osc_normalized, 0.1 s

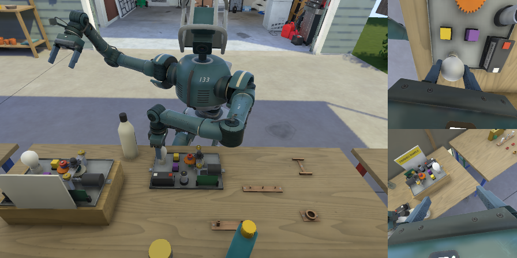R 426 -467 407, 72 7 -69, 10 -100 0, 110. L 382 -11 73, 1 1 -100, 94 34 1, 49. Base. Camera 917 448 743, -69 -38 -61, -49 87 2

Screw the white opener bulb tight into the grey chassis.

[0.000, 0.000, 0.000, 0.000, 0.000, 0.000, -1.00, 0.000, 0.000, 0.000, -0.001, 0.000, -0.007, -0.09, 0.000, 0.000, 0.000]
